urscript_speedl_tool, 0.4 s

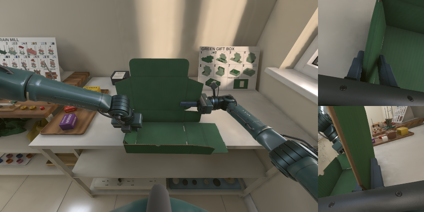R 114 358 464, -100 2 1, 1 6 100, 2. L -122 438 376, 1 93 37, 100 0 -2, 28. Base. Head 0 39. Camera 479, 0 63 78, 100 0 0

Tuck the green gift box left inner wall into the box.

speedl(in_tool([0.000, 0.000, 0.000, 0.00, 0.00, 0.00]), a=5) # right
rq_move(255) # right
speedl(in_tool([0.000, 0.000, 0.000, 0.00, 0.00, -0.01]), a=5) # left
rq_move(220) # left
set_base([0.000, 0.000, 0.000])
set_head([0.00, 0.00])
